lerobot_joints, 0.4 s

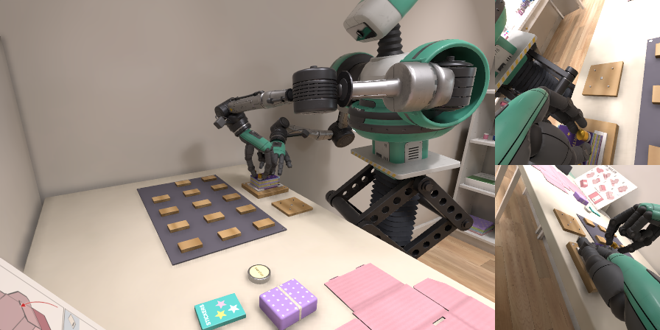R joints -13 34 3 132 75 -69 -52, 338 -135 1, 10 27 -96, 32 90 29, 28, tips 55 104 74, 27 141 100, 4 153 102, -18 145 97, -40 124 84. L joints 98 1 -103 64 117 -110 -143, 429 -14 63, -2 1 -100, 88 -47 -2, 20, tips 15 -30 125, 24 -64 125, 6 -65 126, -10 -40 63, -21 -39 57. Torso joints 219. Base. Camera 578 820 362, -13 -94 -31, -99 14 -1
{"right_j1.pos": -12.8, "right_j2.pos": 34.4, "right_j3.pos": 2.8, "right_j4.pos": 132.0, "right_j5.pos": 74.9, "right_j6.pos": -69.4, "right_j7.pos": -51.9, "right_grip.pos": 30, "right_thumb_x.pos": 55.3, "right_thumb_y.pos": 103.7, "right_thumb_z.pos": 74.3, "right_index_x.pos": 26.6, "right_index_y.pos": 140.9, "right_index_z.pos": 100.3, "right_middle_x.pos": 4.1, "right_middle_y.pos": 153.4, "right_middle_z.pos": 101.8, "right_ring_x.pos": -17.7, "right_ring_y.pos": 145.1, "right_ring_z.pos": 97.2, "right_little_x.pos": -39.9, "right_little_y.pos": 124.2, "right_little_z.pos": 83.9, "left_j1.pos": 97.9, "left_j2.pos": 0.7, "left_j3.pos": -102.5, "left_j4.pos": 64.1, "left_j5.pos": 117.1, "left_j6.pos": -109.6, "left_j7.pos": -143.2, "left_grip.pos": 20, "left_thumb_x.pos": 15.0, "left_thumb_y.pos": -29.9, "left_thumb_z.pos": 124.5, "left_index_x.pos": 23.7, "left_index_y.pos": -64.2, "left_index_z.pos": 125.3, "left_middle_x.pos": 6.1, "left_middle_y.pos": -65.0, "left_middle_z.pos": 125.5, "left_ring_x.pos": -9.6, "left_ring_y.pos": -40.3, "left_ring_z.pos": 63.3, "left_little_x.pos": -21.5, "left_little_y.pos": -38.9, "left_little_z.pos": 57.3, "t1.pos": 218.9, "forward.pos": 0.0, "left.pos": 0.0, "turn_left.pos": 0.0}

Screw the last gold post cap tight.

{"right_j1.pos": -11.6, "right_j2.pos": 35.2, "right_j3.pos": 1.3, "right_j4.pos": 131.8, "right_j5.pos": 72.6, "right_j6.pos": -70.5, "right_j7.pos": -49.7, "right_grip.pos": 14, "right_thumb_x.pos": 54.9, "right_thumb_y.pos": 103.8, "right_thumb_z.pos": 74.6, "right_index_x.pos": 27.0, "right_index_y.pos": 143.3, "right_index_z.pos": 97.0, "right_middle_x.pos": 3.8, "right_middle_y.pos": 135.7, "right_middle_z.pos": 117.5, "right_ring_x.pos": -16.9, "right_ring_y.pos": 144.2, "right_ring_z.pos": 98.1, "right_little_x.pos": -39.9, "right_little_y.pos": 124.4, "right_little_z.pos": 83.9, "left_j1.pos": 96.3, "left_j2.pos": 15.1, "left_j3.pos": -98.7, "left_j4.pos": 73.5, "left_j5.pos": 127.3, "left_j6.pos": -89.9, "left_j7.pos": -105.6, "left_grip.pos": 21, "left_thumb_x.pos": 15.2, "left_thumb_y.pos": -30.0, "left_thumb_z.pos": 124.5, "left_index_x.pos": 23.6, "left_index_y.pos": -64.2, "left_index_z.pos": 125.0, "left_middle_x.pos": 6.0, "left_middle_y.pos": -64.8, "left_middle_z.pos": 125.6, "left_ring_x.pos": -9.6, "left_ring_y.pos": -40.3, "left_ring_z.pos": 65.9, "left_little_x.pos": -21.5, "left_little_y.pos": -38.9, "left_little_z.pos": 59.8, "t1.pos": 218.3, "forward.pos": 0.0, "left.pos": 0.0, "turn_left.pos": 0.0}
